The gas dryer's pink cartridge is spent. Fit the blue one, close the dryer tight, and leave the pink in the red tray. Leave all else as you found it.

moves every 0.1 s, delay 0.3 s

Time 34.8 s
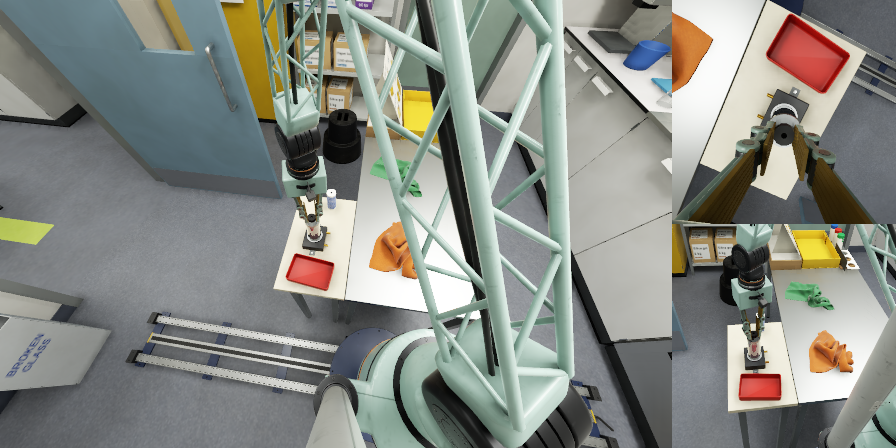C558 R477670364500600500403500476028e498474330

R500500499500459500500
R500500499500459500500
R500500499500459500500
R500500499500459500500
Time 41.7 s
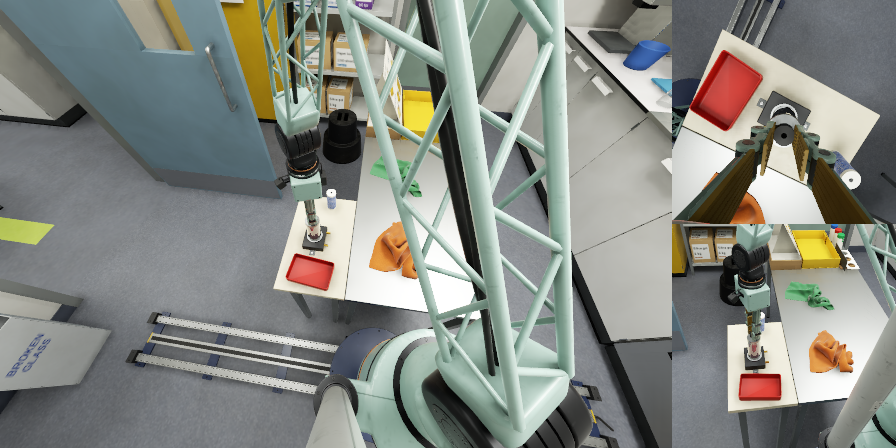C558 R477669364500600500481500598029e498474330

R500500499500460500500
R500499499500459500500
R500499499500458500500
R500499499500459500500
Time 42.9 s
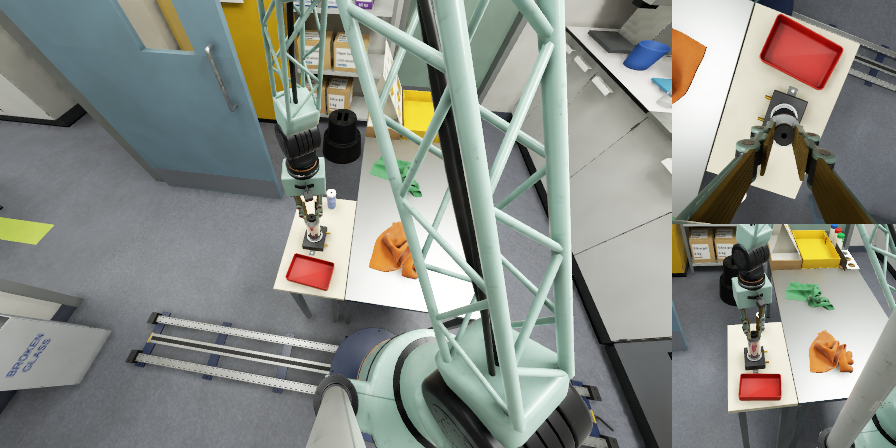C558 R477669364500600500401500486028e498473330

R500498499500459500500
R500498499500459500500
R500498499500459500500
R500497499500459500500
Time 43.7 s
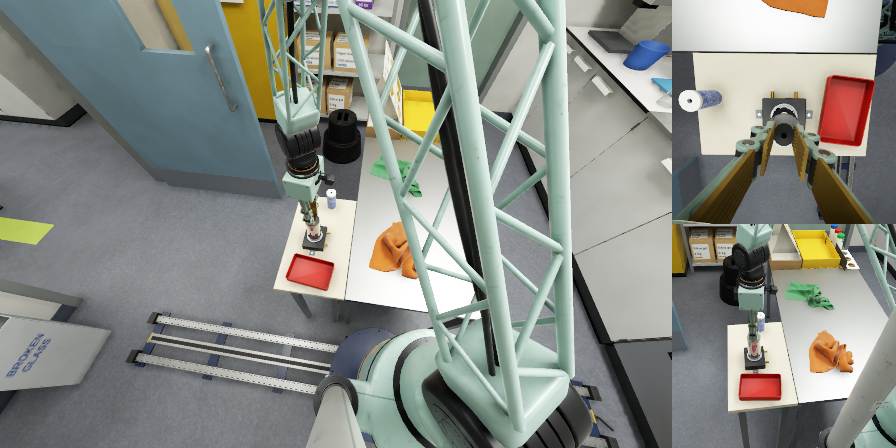C558 R477669364500600500480500402028e498473330

R500497499500459500500
R500497499500459500500
R500496499500459500500
R500496499500459500500
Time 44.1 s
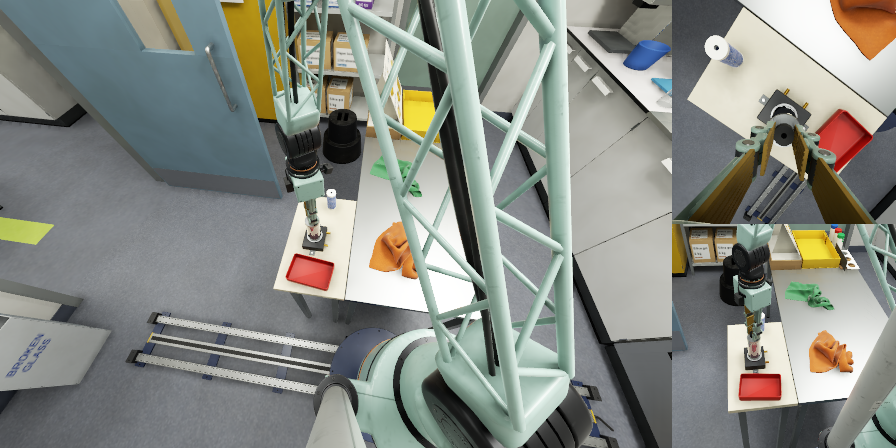C558 R477669364500600500540500409028e498473330

R500496499500459500500
R500496500500459500500
R500499500500470500500
R500501500500487500500
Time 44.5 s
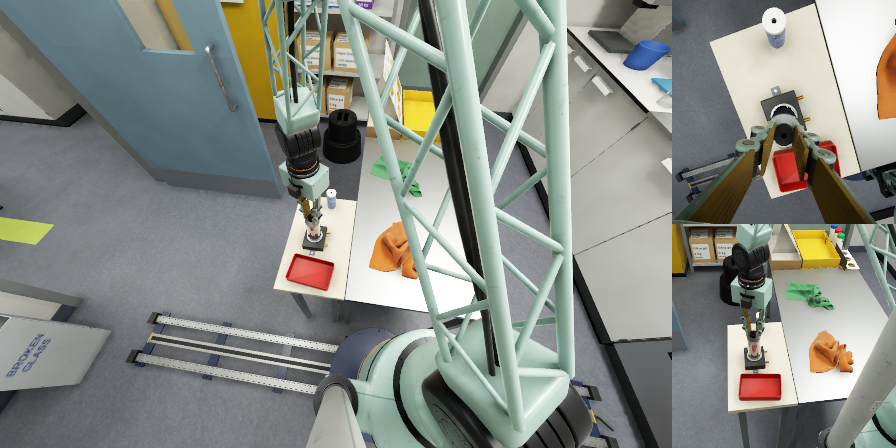C558 R477669363500600500586500449028e498473329

hold
hold
R500490500
R501480502
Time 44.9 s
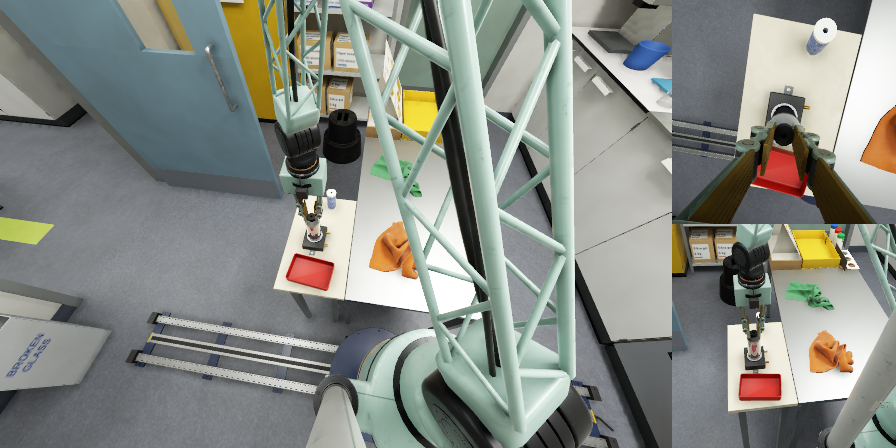C558 R477668364500600500599500490028e498473329

R504475507
R507480515499501500500
R510499521499503500500
R511518526500504500500
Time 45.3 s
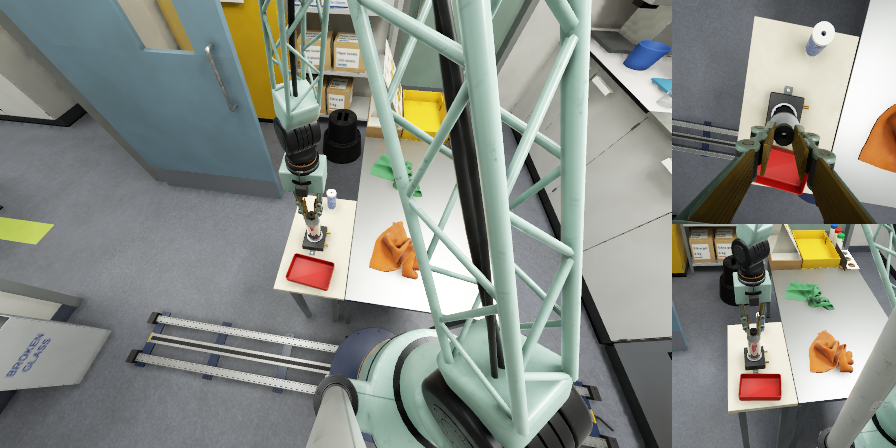C558 R477664364500600500599500490028e500470326

R512533527500505499500
R512537526501505499500
R511540524502505500500
R510543521503505500500
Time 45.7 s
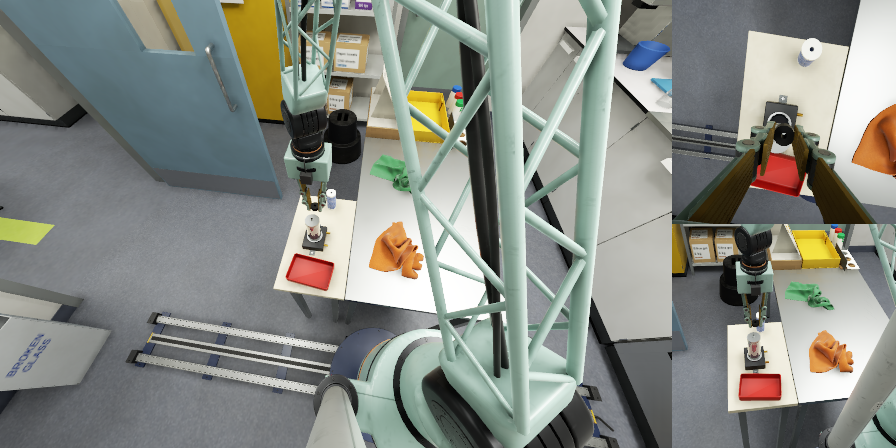C558 R481663372499600499599501486028e505471330

R508545516502504500500
R505546512
R504543508
R502538504
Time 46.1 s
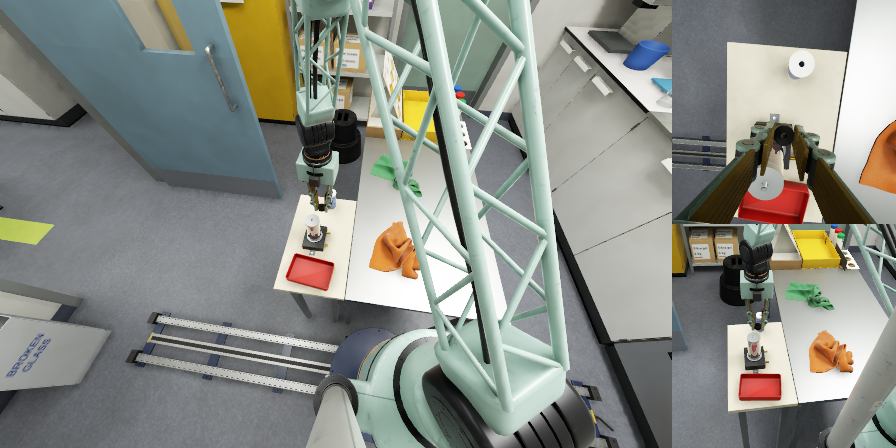C558 R486680382500600498598500479028e503485346

R501529502
R500520500502500500500
R500510499
hold
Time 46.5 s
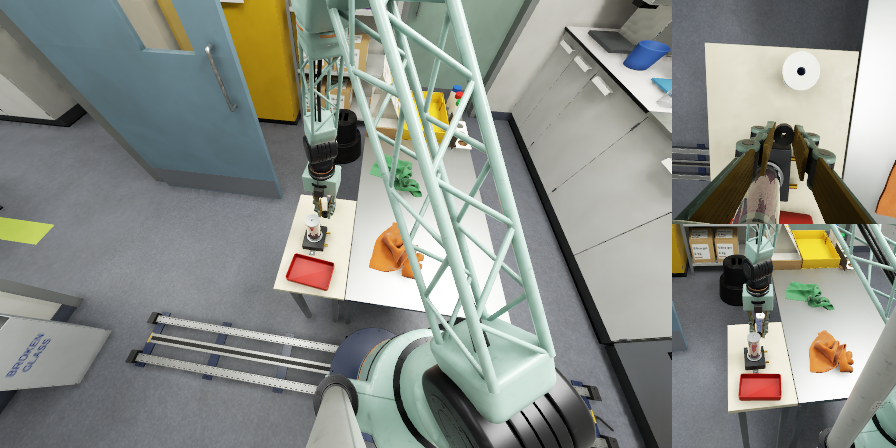C558 R488698386500600498597500477028e501500358

hold
hold
R500504501
R500509501
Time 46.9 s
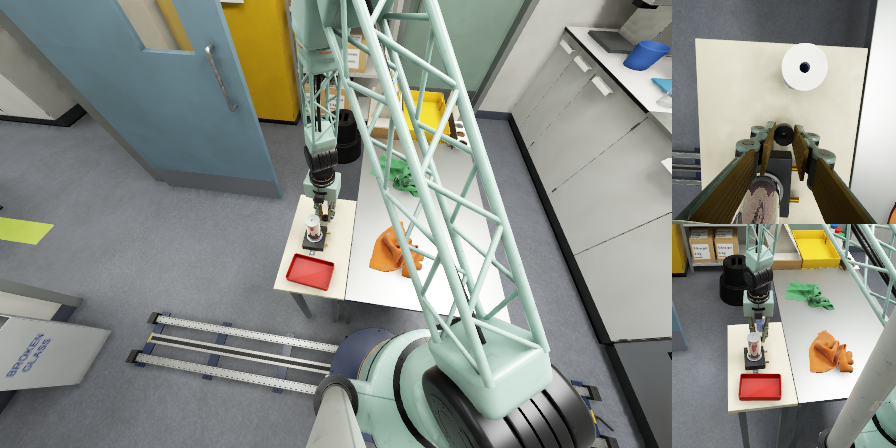C558 R488704386500600500597500477028e499505361

R500511500
R500510499
R500508499
R500505500
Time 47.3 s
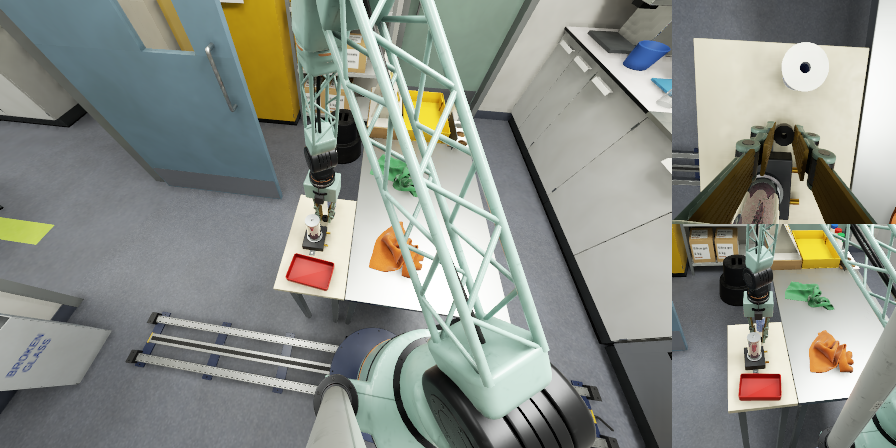C558 R488706386500600500597500477028e499506362

R500502500
R500501500500500500523
hold
hold
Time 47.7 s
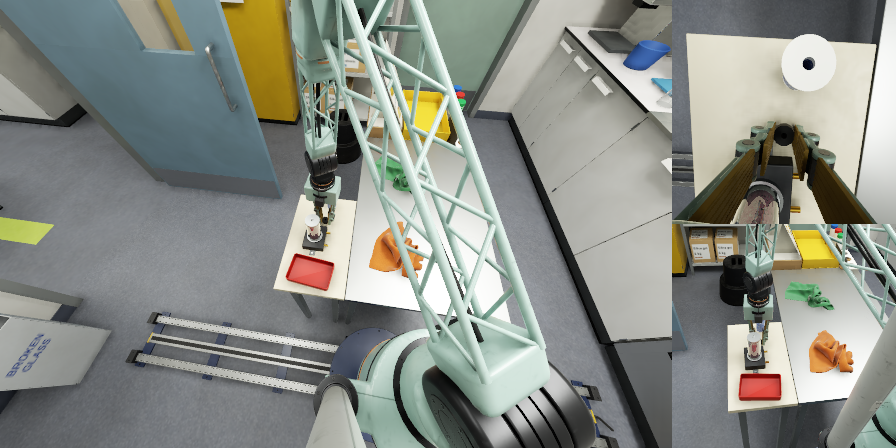C558 R488709386500600500597500477028e498509364

hold
hold
hold
hold
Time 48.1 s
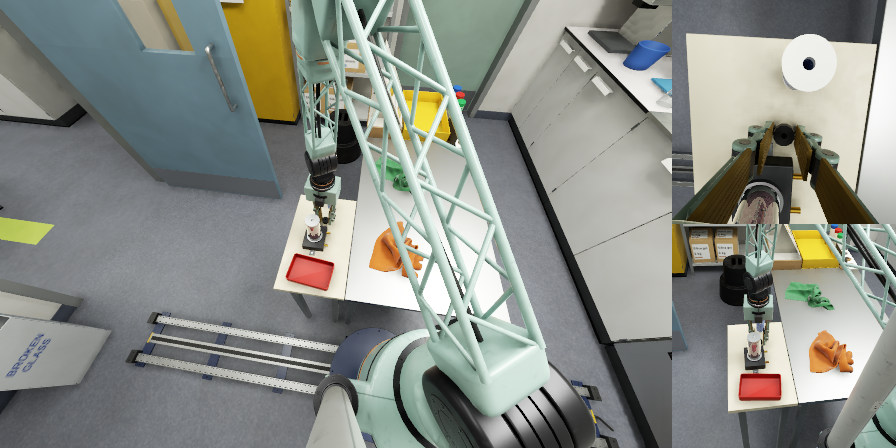C558 R488709386500600500597500477042e498509364

hold
R500489500
R500477499
R498464495
R496459491500499500528
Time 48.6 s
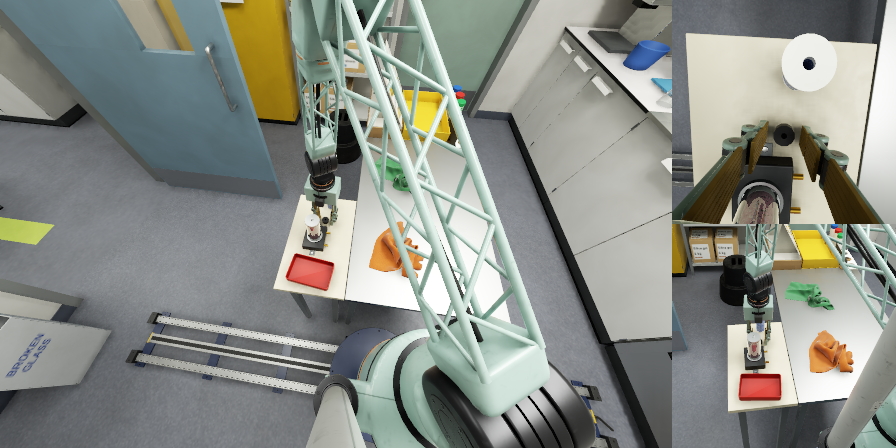C558 R488709386500600500597500477052e498509364

R493455485499497500500
R491454480499496500500
R488456476499495499500
R487459472499495499500
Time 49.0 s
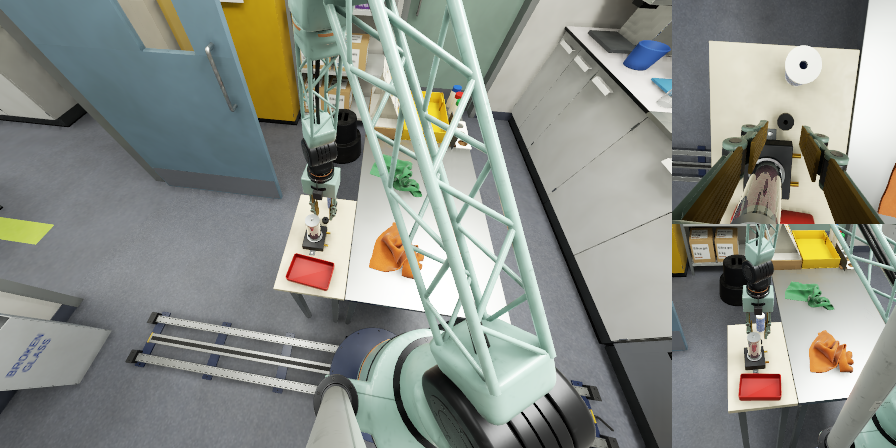C558 R487693383500600501598500478052e500497356

R487464473499495500500
R488470476498495500500
R489486478
R491503481498498500500
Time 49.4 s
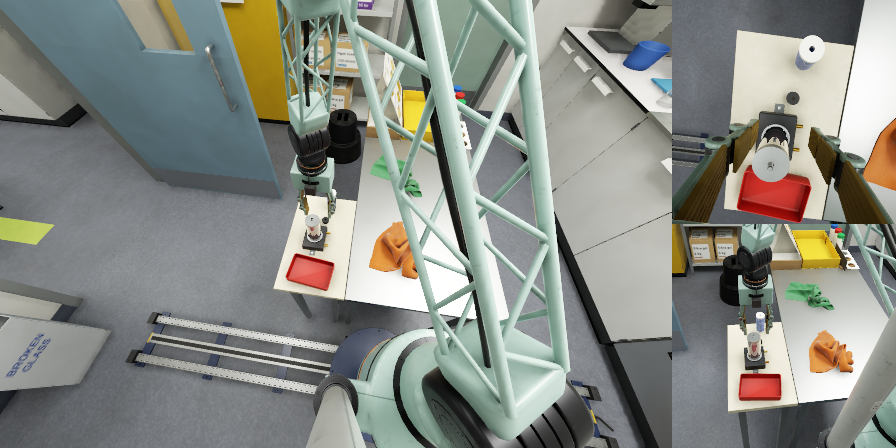C558 R482674373500600502599500485080e500480339

R495520489
R498528496
R499527500
R500520501
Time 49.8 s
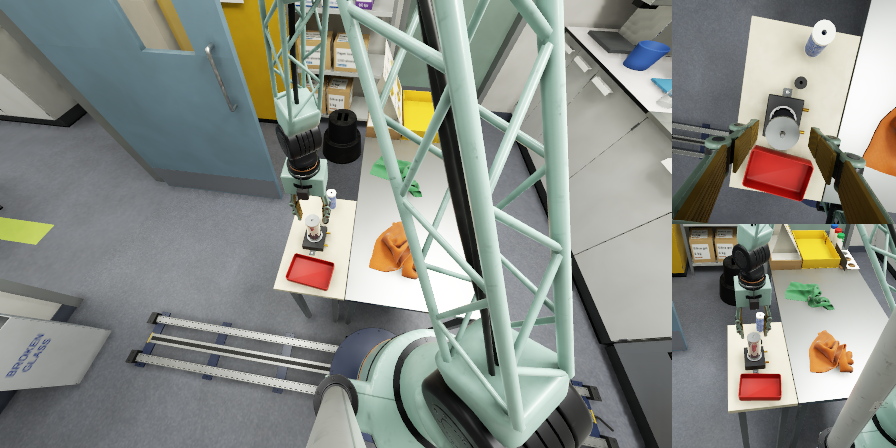C558 R478671364500600501599500489080e498474330

R501510499
hold
hold
R500500500500500500460
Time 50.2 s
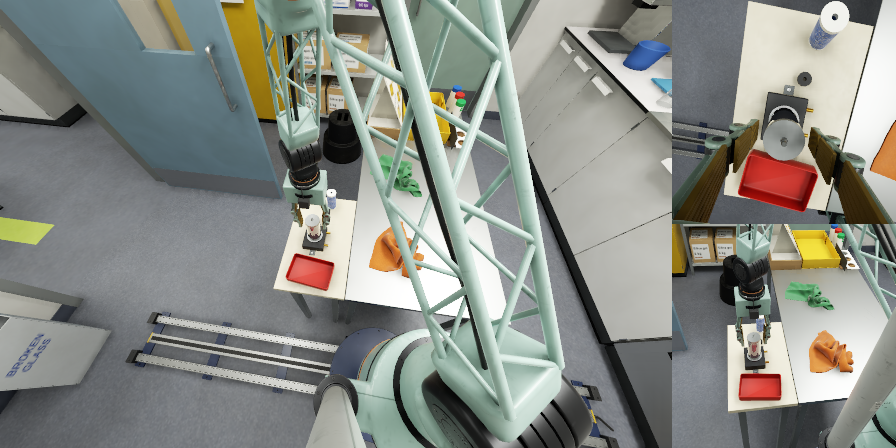C558 R477681364500600500599500490080e493482337

R500500500500500500460
R500500500500500500460
hold
R499500500500500500460
